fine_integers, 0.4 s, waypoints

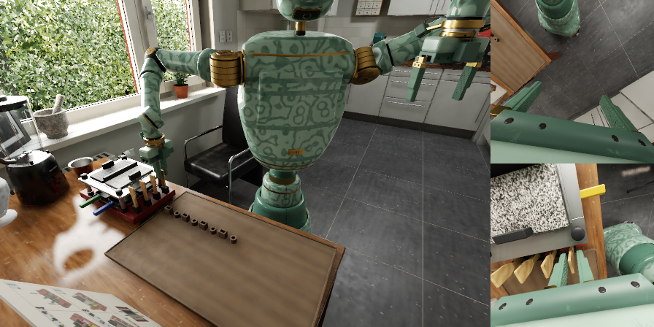R 123 -499 116, 0 1 -100, -81 58 0, 18. L 404 232 454, 0 0 -100, 0 100 0, 110. Base. Camera 925 -272 595, -87 9 -49, 11 99 0
12332,-49937,11617,-14307,27920,68,1830,40420,23226,45385,-8,31388,-58,11000,0,0,0

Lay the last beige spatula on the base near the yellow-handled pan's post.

12339,-50087,17826,-14303,27917,91,1830,40415,23226,45384,-8,31390,-61,11000,1,-2,-2
